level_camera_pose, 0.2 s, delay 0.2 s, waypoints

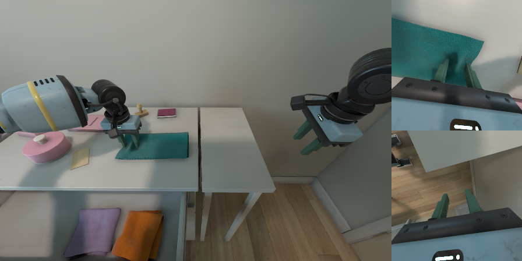R 301 297 276, -1 98 19, 1 -19 98, 40. L -249 405 374, -1 100 1, -100 0 -1, 38. Base. Head 0 42. Camera 1244, 0 67 74, 100 0 0
R575574319499598519501481598040 L438601344499600501400500499038 B500500500 E500500

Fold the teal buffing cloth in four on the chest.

L439602344499600500400499500030
